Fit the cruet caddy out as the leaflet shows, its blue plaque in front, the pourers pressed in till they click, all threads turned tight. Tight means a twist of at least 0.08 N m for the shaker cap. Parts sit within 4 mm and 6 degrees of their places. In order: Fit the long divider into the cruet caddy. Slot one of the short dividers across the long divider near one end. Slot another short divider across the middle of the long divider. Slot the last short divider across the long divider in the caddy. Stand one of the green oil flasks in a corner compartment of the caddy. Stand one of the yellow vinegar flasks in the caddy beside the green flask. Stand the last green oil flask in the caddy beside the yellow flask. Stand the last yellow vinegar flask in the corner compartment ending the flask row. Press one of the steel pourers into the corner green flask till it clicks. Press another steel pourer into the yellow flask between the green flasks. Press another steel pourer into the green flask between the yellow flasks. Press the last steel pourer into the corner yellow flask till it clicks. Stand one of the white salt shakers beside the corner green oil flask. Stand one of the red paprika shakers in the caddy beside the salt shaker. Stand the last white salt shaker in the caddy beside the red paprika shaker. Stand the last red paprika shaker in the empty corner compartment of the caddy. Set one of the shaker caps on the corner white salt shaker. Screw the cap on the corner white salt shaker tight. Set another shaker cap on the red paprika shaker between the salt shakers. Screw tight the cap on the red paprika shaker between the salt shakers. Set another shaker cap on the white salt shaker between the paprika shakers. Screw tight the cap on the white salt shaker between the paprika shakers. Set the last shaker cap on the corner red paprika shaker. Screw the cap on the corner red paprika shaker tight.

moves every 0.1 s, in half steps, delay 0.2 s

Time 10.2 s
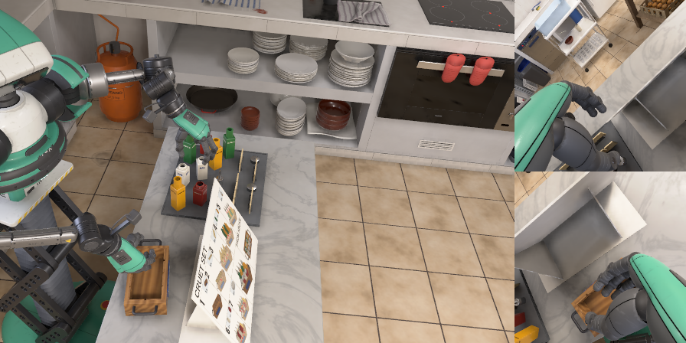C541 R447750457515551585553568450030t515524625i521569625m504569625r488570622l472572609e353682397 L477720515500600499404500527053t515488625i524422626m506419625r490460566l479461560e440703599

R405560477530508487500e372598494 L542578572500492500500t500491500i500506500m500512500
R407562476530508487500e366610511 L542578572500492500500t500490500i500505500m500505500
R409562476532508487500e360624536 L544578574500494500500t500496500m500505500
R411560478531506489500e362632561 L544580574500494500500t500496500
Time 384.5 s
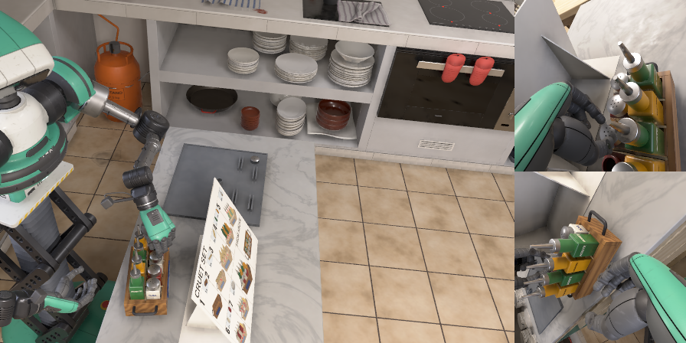C541 R410772446531508595561574474030t515524625i521570625m504569625r488570622l472572609e298725406 L452774473499600500432499573009t515471624i516436625m506456574r490460566l479461559e434744574

L500510502502594500500
L501508502500616500500
L501508502500618502500
L503506503500616502500
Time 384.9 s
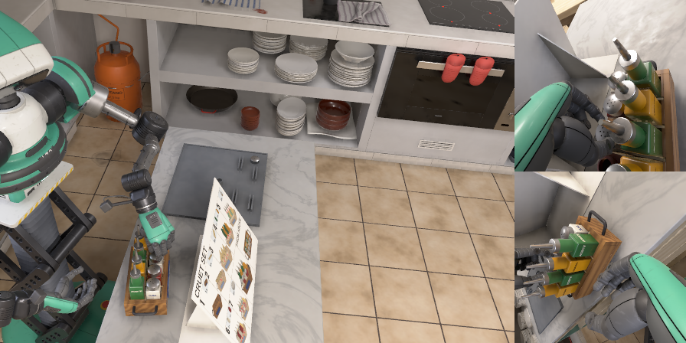C541 R410772446531508595562574474030t515524625i521570625m504569625r488570622l472572609e298725406 L451776472500600501447499584011t516472624i515434626m506456575r490460566l479461559e434743576

L502506500500612502500t499502500i500499499
L502496500498578501500t498503500
L502484500498532501500i500499500
L502484500500470502500
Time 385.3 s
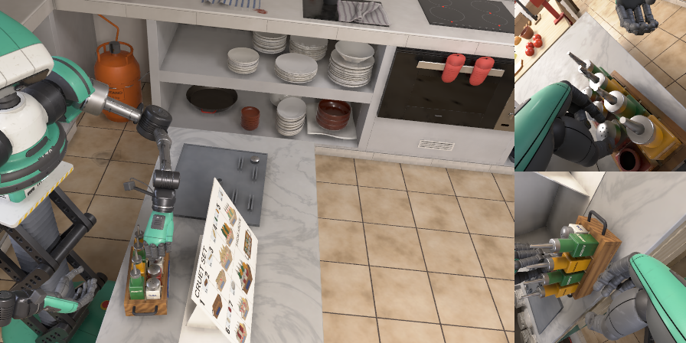C541 R410772446531508595561574474030t515524625i521570625m504569625r488570622l472572609e298725406 L451776473501600501522499598012t516472624i515434625m506456575r490460566l479461559e438738575

L500490500500420500500
L498498501500390500500t501500500e482526533
L498498500499380498500t501498500i500501500
L499498498499378498500t501497500i500503500m500500499r500500499
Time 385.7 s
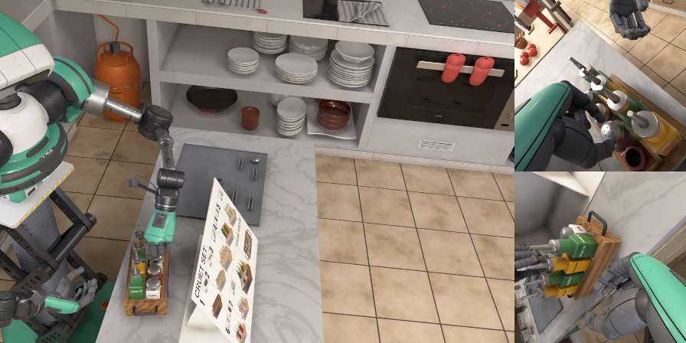C541 R410772446531508595561574474030t515524625i521570625m504569625r488570622l472572609e298725406 L452774473500600501512499599015t514474624i515433625m506456575r490460566l479461559e438737576

L501498496499380498500t500499500i500501500
L500506498499414498500t500497499i500503499
L498518500500462498500t501491498i501509498m500500498r500500498l500500499
L500520500502528499500t500500501i500501500m500500501r500500501l500500501
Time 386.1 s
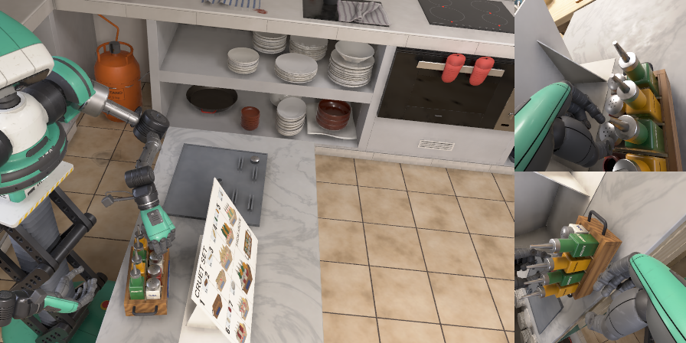C541 R410772446531508595561574474030t515524625i521570625m504569625r488570622l472572609e298725406 L452774473499600500436500577012t515472624i515435625m506456574r490460566l479461559e434744575

L500512502502582500500t500498500i500502500m500500499r500500499l500500499
L501512504501612502500t500503501i499496501m500500501r500500501l500500501
L501510502501618502500
L502510500500618502500t499504501i499497501m500500501
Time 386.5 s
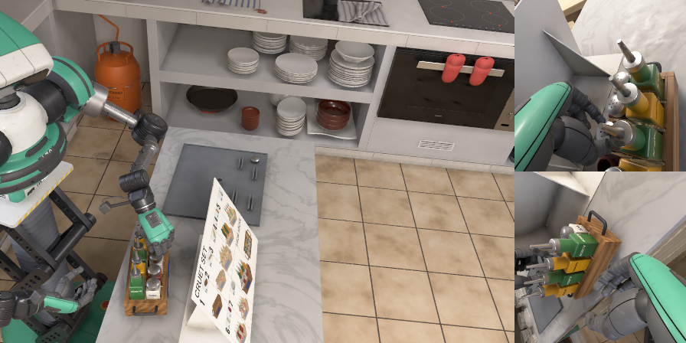C541 R410772446531508595562574474030t515524625i521570625m504569625r488570622l472572609e298725406 L451776472500600500441500581008t515470624i515437625m506456574r490460566l479461559e434744576

L502508500500618502500t499503501
L502500500498590501500t499505500i500496500
L502488500498548501500
L502484500498488501500t498503500i500497500
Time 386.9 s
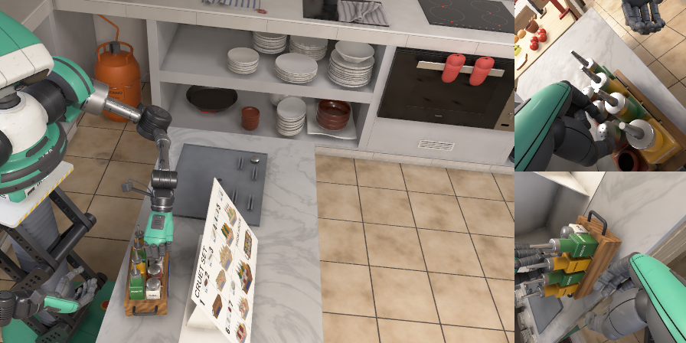C541 R410772446531508595561574474030t515524625i521570625m504569625r488570622l472572609e298725406 L451776473501600501517499599012t516472624i515434626m506456574r490460566l479461560e437738576

L502488500500432500500t499500500i500499500
L500496502500396500500t500498500i500501500
L498498501500386500500i500502500
L498498500499384498500
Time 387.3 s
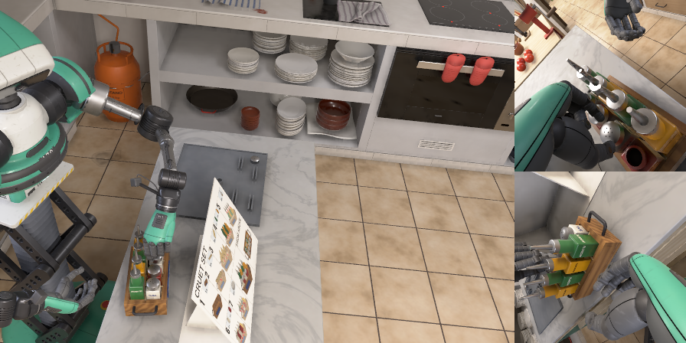C541 R410772445531508595561574474030t515524625i521570625m504569625r488570622l472572609e298725406 L452774472500600501517499598017t514476625i515431626m506456574r490460566l479461560e438737576

L500498498500380498500t501494499i501506499m500500499r500500499l500500499
L501502496499398498500t500498500i500502500m499500500r500499500l500501500
L500514498500442498500t500497499i500504499m499500500l501500500
L498520500502502499500t501493498i501508498m500500498r500500498l500500498
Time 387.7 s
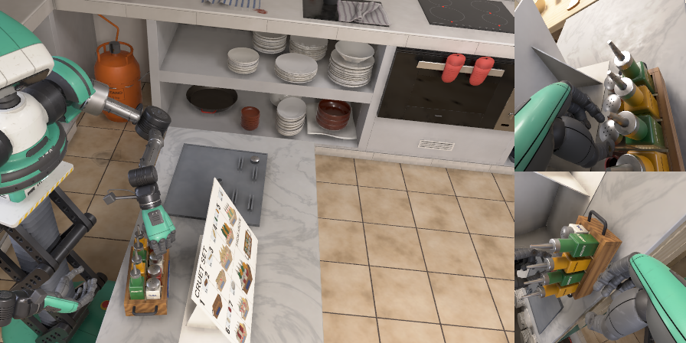C541 R410772446531508595561574474030t515524625i521570625m504569625r488570622l472572609e298725406 L452774473499600500442499581013t515473624i515434625m506456574r490460566l479461559e436741577

L500516502502562500500t500501500i500499500m500500501r500501500l500499500
L500508502502602500500l500500501
L500508502500618500500t500498500i500503499m500500501l500500501
L500508502500618502500t500496499i500506498m500500497r500499498l500500498e520460509
